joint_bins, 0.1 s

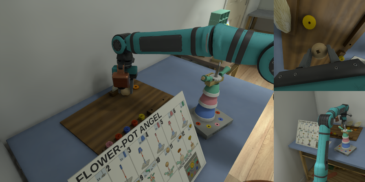R joints -10 24 80 8 82 -121, 849 170 93, -13 11 -98, -76 -64 3, 46. Base. Camera 309 607 586, 59 -56 -58, -68 -73 1

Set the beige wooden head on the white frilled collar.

128 120 134 123 126 141 93 128 128 128
